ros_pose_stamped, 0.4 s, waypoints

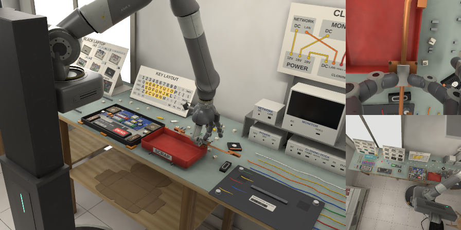R 460 -338 81, 8 0 -100, 100 -3 8, 13, tips 0 -20 159, 30 94 176, 0 17 162, -30 94 177. Base. Camera -566 -876 768, 74 50 -45, 59 -81 6
pose: {position: {x: 0.4596, y: -0.3381, z: 0.0805}, orientation: {x: 0.719, y: 0.694, z: 0.029, w: 0.029}}
gripper: {position: 0.0135}
thumb: {thumb_x: 0.0000, thumb_y: -0.0200, thumb_z: 0.1587}
index: {index_x: 0.0303, index_y: 0.0940, index_z: 0.1759}
middle: {middle_x: 0.0000, middle_y: 0.0168, middle_z: 0.1616}
ring: {ring_x: -0.0303, ring_y: 0.0943, ring_z: 0.1765}
base: {forward: 0.0000, left: 0.0000, turn_left: 0.000}

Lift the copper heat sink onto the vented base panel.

pose: {position: {x: 0.4382, y: -0.4861, z: 0.0812}, orientation: {x: 0.719, y: 0.694, z: 0.023, w: 0.030}}
gripper: {position: 0.0000}
thumb: {thumb_x: 0.0000, thumb_y: 0.0009, thumb_z: 0.1448}
index: {index_x: 0.0303, index_y: 0.0941, index_z: 0.1758}
middle: {middle_x: 0.0000, middle_y: -0.0167, middle_z: 0.1367}
ring: {ring_x: -0.0303, ring_y: 0.0942, ring_z: 0.1766}
